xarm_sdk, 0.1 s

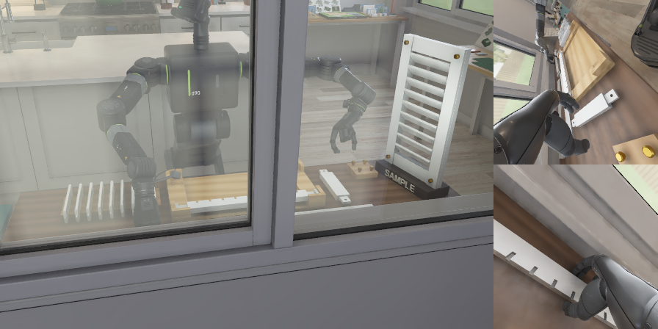R 703 -293 798, 0 0 -100, 100 -1 0, 55, tips 15 12 124, 24 82 125, 6 82 125, -10 40 66, -21 40 59. L 461 458 909, 42 5 -91, -11 99 0, 61, tips 15 -9 124, 24 -85 126, 6 -85 125, -10 -40 66, -22 -39 60. Base. Camera 1927 -368 1653, -86 26 -45, 28 96 1
right.set_servo_cartesian([703.1, -293.5, 797.6, 180.0, 0.0, 89.3])
right.set_gripper_position(484)
right.move_thumb(15.1, 12.1, 124.5)
right.move_index(23.6, 81.9, 125.4)
right.move_middle(6.4, 81.6, 125.2)
right.move_ring(-9.6, 39.7, 66.1)
right.move_little(-21.0, 39.5, 59.4)
left.set_servo_cartesian([461.1, 458.3, 909.1, -180.0, 24.8, -173.4])
left.set_gripper_position(537)
left.move_thumb(15.0, -9.2, 124.4)
left.move_index(24.1, -84.7, 125.6)
left.move_middle(6.2, -84.9, 125.3)
left.move_ring(-9.8, -39.9, 66.4)
left.move_little(-21.7, -39.1, 60.0)
base.move(0.0, 0.0, 0.0)

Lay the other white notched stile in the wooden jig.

right.set_servo_cartesian([703.3, -293.6, 797.7, 179.9, 0.0, 89.3])
right.set_gripper_position(290)
right.move_thumb(15.2, 23.9, 124.5)
right.move_index(23.6, 69.9, 125.4)
right.move_middle(6.5, 69.6, 125.2)
right.move_ring(-9.7, 39.6, 66.1)
right.move_little(-20.7, 39.5, 59.5)
left.set_servo_cartesian([461.4, 458.2, 909.0, -180.1, 24.8, -173.4])
left.set_gripper_position(542)
left.move_thumb(15.2, -8.8, 124.4)
left.move_index(24.1, -84.9, 125.6)
left.move_middle(6.1, -85.4, 125.4)
left.move_ring(-9.7, -40.1, 66.0)
left.move_little(-20.8, -39.3, 59.5)
base.move(-0.1, 0.1, 0.0)
